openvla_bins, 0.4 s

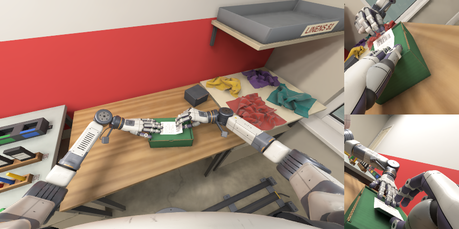R 41 53 660, -79 43 44, -61 -49 -62, 25, tips 15 25 123, 24 66 125, 6 66 125, -10 40 66, -21 39 59. L -148 118 704, 30 59 74, -95 26 18, 31, tips 56 -104 75, 27 -145 95, 4 -155 98, -18 -146 96, -40 -123 85. Base. Camera 1380, 0 -65 -76

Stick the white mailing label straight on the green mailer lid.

130 124 124 128 128 128 92 128 128 129 128 128 128 128 128 128 128 128 128 128 128 128 128 128 128 128 128 128 72 128 128 128 128 129 128 128 129 129 128 129 128 128 128 128 128 128 128
